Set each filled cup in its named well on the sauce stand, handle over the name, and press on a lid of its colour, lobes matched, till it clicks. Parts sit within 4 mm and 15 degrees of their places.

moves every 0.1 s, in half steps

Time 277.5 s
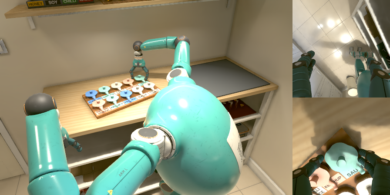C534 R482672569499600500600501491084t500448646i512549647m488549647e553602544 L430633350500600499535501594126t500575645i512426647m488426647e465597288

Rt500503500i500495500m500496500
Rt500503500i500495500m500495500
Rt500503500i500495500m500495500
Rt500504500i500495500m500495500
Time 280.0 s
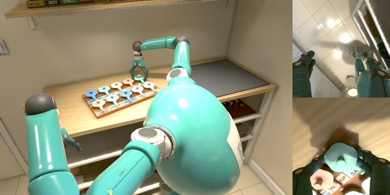C534 R481672569499600500597500477073t500452646i512542647m488542647e552602545 L430633350500600499535501594126t500575645i512426647m488426647e465597288

Rt500497500i500504500m500504499
Rt500493500i500510500m500510500
Rt500490500i500513500m500513500
Rt500493500
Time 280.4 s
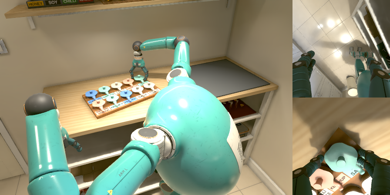C534 R481672569499600500597500477084t500447646i512548647m488548647e552602545 L430633350500600499535501594126t500575645i512426647m488426647e465597288

hold
hold
hold
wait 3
R500498500
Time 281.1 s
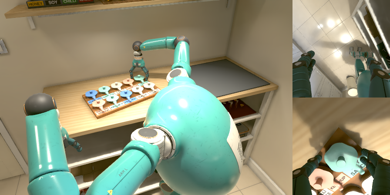C534 R481672569499600500597500477097t500442646i512557647m488556647e552602545 L430633350500600499535501594126t500575645i512426647m488426647e465597288

hold
R500490500
R500476500
R502458499
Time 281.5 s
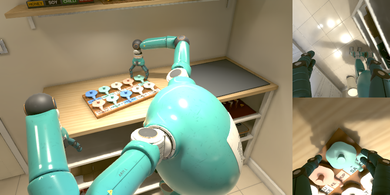C534 R481669569499600500597500477097t500442646i512557647m488556647e552602544 L430633350500600499535501594126t500575645i512426647m488426647e465597288

R502442499
R507430495
R515426490
R525428483
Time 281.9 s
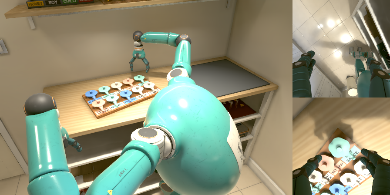C534 R483653568499600500597501477097t500442646i512557647m488556647e554600543 L430633350500600499535501594126t500575645i512426647m488426647e465597288

R533436477
R538442474
R541448472
R536456475
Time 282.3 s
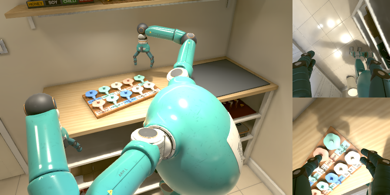C534 R492641562499600500597501476097t500442646i512557647m488556647e562597540 L430633350500600499535501594126t500575645i512426647m488426647e465597288

R526468482
R516482489
hold
R500498500
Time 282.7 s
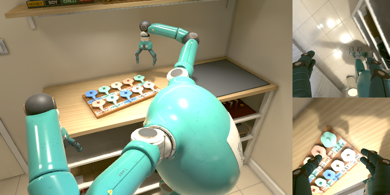C534 R495637560499600500597501476097t500442646i512557647m488556647e565597539 L430633350500600499535501594126t500575645i512426647m488426647e465597288

hold
R500500500500498500500
hold
hold
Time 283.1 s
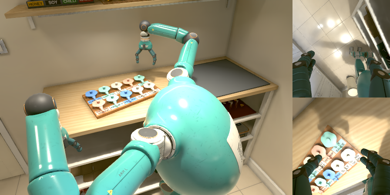C534 R495637560499600500597501477097t500442646i512557647m488556647e565597539 L430633350500600499535501594126t500575645i512426647m488426647e465597288

R489504488
R479508473500502500500
R468512457500504500500
R458514446499504498500
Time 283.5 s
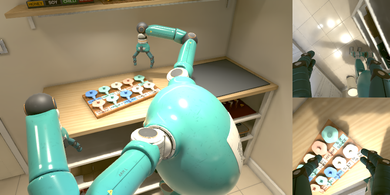C534 R489639553499600500597501476097t500442646i512557647m488556647e563597540 L430633350500600499535501594126t500575645i512426647m488426647e465597288

R450516435499504498500
R446520428500506500500
R443520425500506500500
R441520424499506498500
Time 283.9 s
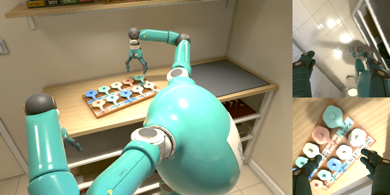C534 R477643538500600500596500472097t500442646i512557647m488556647e553599543 L430633350500600499535501594126t500575645i512426647m488426647e465597288

R441520424499508498500
R443522425500508500500e431508509
R448534431500506500500
R455546441500506500500
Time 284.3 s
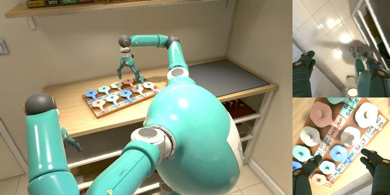C534 R465649522500600501594500467097t500442646i512557647m488556647e538601546 L430633350500600499535501594126t500575645i512426647m488426647e465597288

R469556458
R481554476498502501500
R492544488498502501500
R497530495500502500500
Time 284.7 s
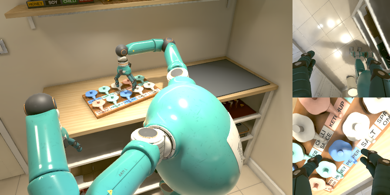C534 R462660517500600500594500465097t500442646i512557647m488556647e531605546 L430633350500600499535501594126t500575645i512426647m488426647e465597288

R499516498
hold
hold
hold
hold
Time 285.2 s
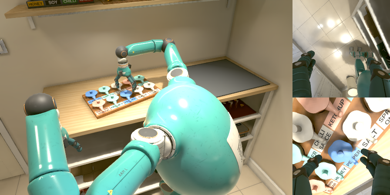C534 R462661517500600500594500465097t500442646i512557647m488556647e531606546 L430633350500600499535501594126t500575645i512426647m488426647e465597288

R498512501t500506500i500495500m500496500
R496528501501502502500
R496538501
R497540499i500495500m500496500
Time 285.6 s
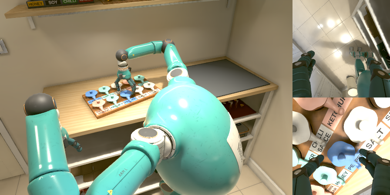C534 R461667517500600500593501464088t500447646i512552647m488553647e530607547 L430633350500600499535501594126t500575645i512426647m488426647e465597288

R500534500i500495500m500496500
R500522500t500501500
R500512500t500502500i500495500m500496500
Rt500503500i500495500m500496500
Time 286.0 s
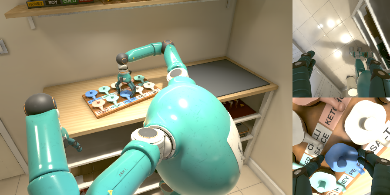C534 R461672517500600500593501464082t500449646i512547647m488549647e530609547 L430633350500600499535501594126t500575645i512426647m488426647e465597288

Rt500504500i500495500m500496500
Rt500504500i500495500m500496500
Ri500495500m500496500
Rt500503500i500495500m500496500
Rt500498500i500501500m500495500
Ri500501500
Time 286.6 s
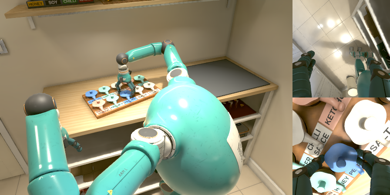C534 R461672517499600500593501464074t500451646i512543647m488542647e530609547 L430633350500600499535501594126t500575645i512426647m488426647e465597288

Rm500495500
Rt500502500i500499500m500500499
Rt500507500i500496500m500498500
R498500501500494500500t500510500i500494500m500496500
R497498499500488500500t500508500m500494500
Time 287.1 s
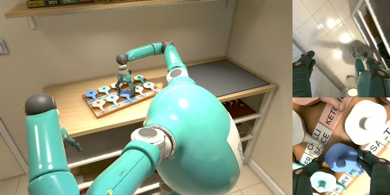C534 R461672517499600500594501466072t500453646i512542647m488542647e530609547 L430633350500600499535501594126t500575645i512426647m488426647e465597288

R497498499500484500500i500494499m500493499
R499498498500484500500m500493499
R500500500500488500500
R500502500500492500500t500507500i500495500
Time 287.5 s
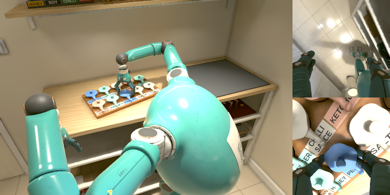C534 R460671517499600500597501476071t500453646i512541646m488540647e530609547 L430633350500600499535501594126t500575645i512426647m488426647e465597288

hold
R500502500
hold
hold
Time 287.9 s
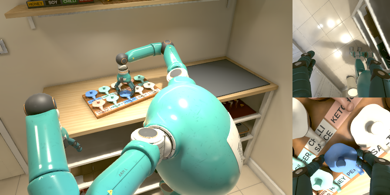C534 R460672517499600500597501477071t500453646i512541647m488540647e530609547 L430633350500600499535501594126t500575645i512426647m488426647e465597288

hold
Rt500504500i500497500m500497500
Rt500499500i500499500m500499500
Rt500498500i500502500m500502500
Rt500497500i500503500m500503500
Rt500497500i500505500m500504500
Rt500493500i500510500m500511500
Rt500490500i500513500m500514500
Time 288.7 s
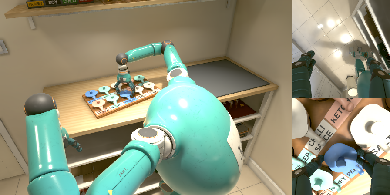C534 R460672517499600500597501477080t500448646i512546647m488545647e530609547 L430633350500600499535501594126t500575645i512426647m488426647e465597288

Rt500494500
Rt500497500
hold
hold
hold
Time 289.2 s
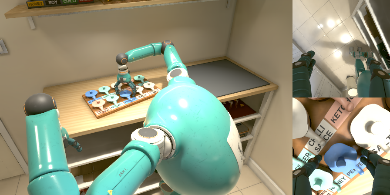C534 R460672517499600500597501477097t500442646i512556647m488557647e530609547 L430633350500600499535501594126t500575645i512426647m488426647e465597288

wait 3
R500498500
hold
R500498500
R500490500
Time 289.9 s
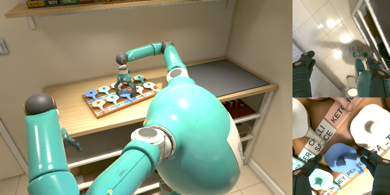C534 R460671517500600500597501477097t500442646i512556647m488557647e530609547 L430633350500600499535501594126t500575645i512426647m488426647e465597288

R500474500
R500454500e502480496
R502436499
R508426494
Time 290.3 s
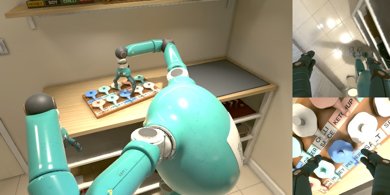C534 R461660517499600500597501477097t500442646i512557647m488557647e530605546 L430633350500600499535501594126t500575645i512426647m488426647e465597288

R520426491
R534432486
R547440480
R553446478
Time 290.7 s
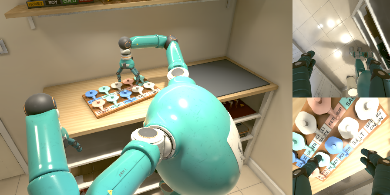C534 R469646513499600501597501477097t500442646i512557647m488557647e535601546 L430633350500600499535501594126t500575645i512426647m488426647e465597288

R555450477
R547458480
R536470485
R520482491
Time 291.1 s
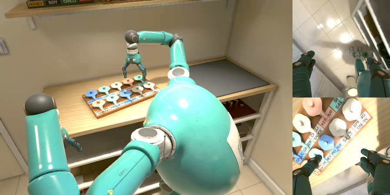C534 R478637509499600501597501477097t500442646i512557647m488557647e542598545 L430633350500600499535501594126t500575645i512426647m488426647e465597288

R508492497
hold
hold
hold
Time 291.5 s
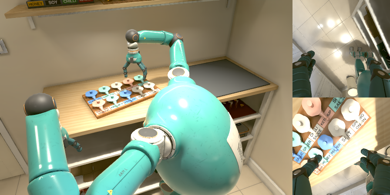C534 R478637509499600501597501477097t500442646i512557647m488557647e542598545 L430633350500600499535501594126t500575645i512426647m488426647e465597288

hold
hold
hold
hold
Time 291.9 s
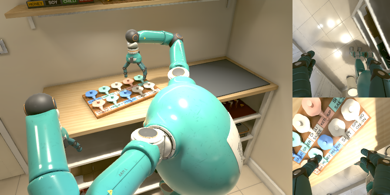C534 R478637509499600501597501477097t500442646i512557647m488557647e542598545 L430633350500600499535501594126t500575645i512426647m488426647e465597288

hold
hold
hold
hold
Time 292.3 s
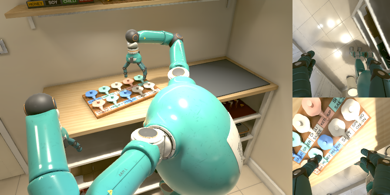C534 R478637509499600501597501477097t500442646i512557647m488557647e542598545 L430633350500600499535501594126t500575645i512426647m488426647e465597288

done
